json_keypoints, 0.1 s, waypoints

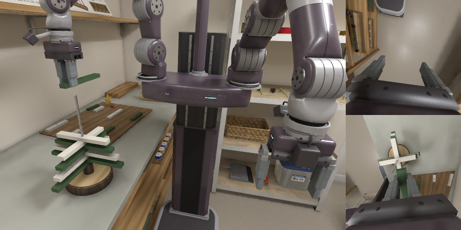R 328 -373 370, 0 -1 -100, -4 -100 1, 23. L 499 246 239, 0 0 -100, 0 100 0, 94. Base. Camera 867 81 531, -90 -19 -39, -22 98 2
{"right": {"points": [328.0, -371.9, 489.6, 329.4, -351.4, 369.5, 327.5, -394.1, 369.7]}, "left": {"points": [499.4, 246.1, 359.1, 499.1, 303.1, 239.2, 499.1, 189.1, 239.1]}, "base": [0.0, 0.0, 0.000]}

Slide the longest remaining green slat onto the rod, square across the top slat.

{"right": {"points": [346.4, -366.0, 487.8, 347.2, -356.8, 367.8, 346.3, -376.9, 367.9]}, "left": {"points": [499.0, 245.4, 359.4, 498.9, 302.4, 239.4, 498.9, 188.4, 239.4]}, "base": [0.9, -0.4, 0.000]}
